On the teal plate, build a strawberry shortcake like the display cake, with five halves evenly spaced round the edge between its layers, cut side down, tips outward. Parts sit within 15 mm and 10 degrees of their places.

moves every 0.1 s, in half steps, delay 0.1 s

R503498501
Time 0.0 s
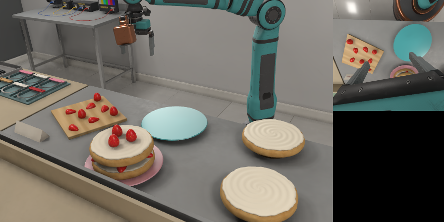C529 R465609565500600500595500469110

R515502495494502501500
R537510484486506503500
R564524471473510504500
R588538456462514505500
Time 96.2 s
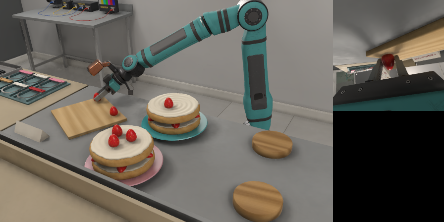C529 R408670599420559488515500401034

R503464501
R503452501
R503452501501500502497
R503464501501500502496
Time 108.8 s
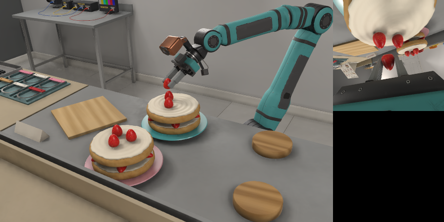C529 R497634540431559459551500414033

R564582480
R534576488
R513552496
hold
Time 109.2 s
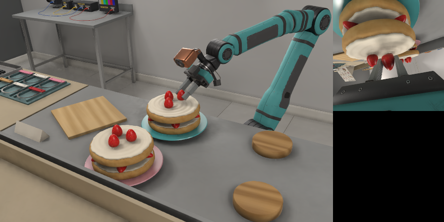C529 R505646537432559457553500415033

hold
hold
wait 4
R496500502
hold
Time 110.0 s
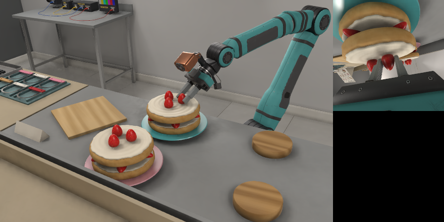C529 R505647537432559457553500415033

hold
hold
hold
R500500500500500500511
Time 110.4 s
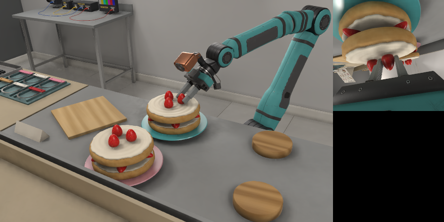C529 R505647538432559457553500415033

hold
hold
R498498501
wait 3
R500476500
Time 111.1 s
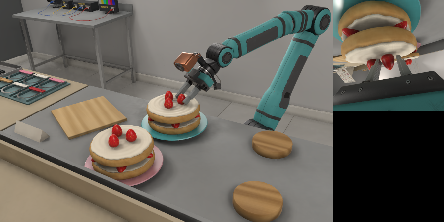C529 R505647537432559457553500415044

R503450501
R511420508
R525404519
R545398531
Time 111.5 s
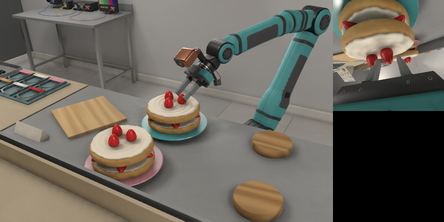C529 R505640538432559457553500415044

R562404540
R575410548
R576416549
R567430545
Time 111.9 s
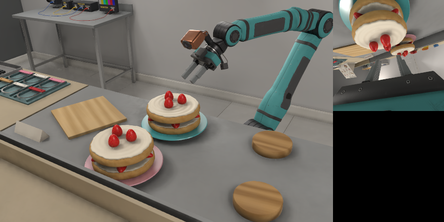C529 R515625544432559457553500415044

R554444536
R534464523
R518480513
hold
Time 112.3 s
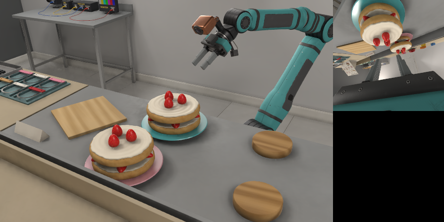C529 R523617549432559457553500415044

hold
hold
R497500499
hold
hold
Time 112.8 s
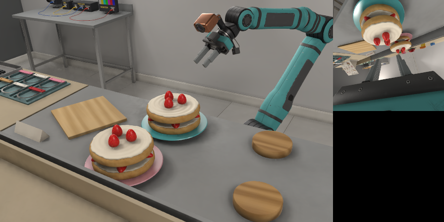C529 R524616549432559457553500415044

hold
hold
hold
hold
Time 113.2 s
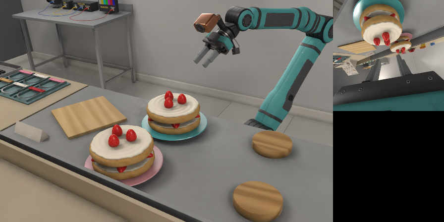C529 R524616549432559457553500415044

hold
hold
hold
hold
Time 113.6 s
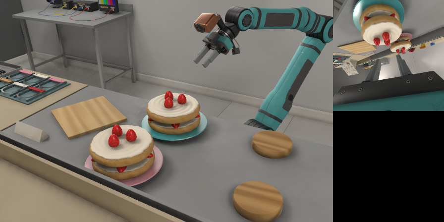C529 R524616549432559457553500415044

done
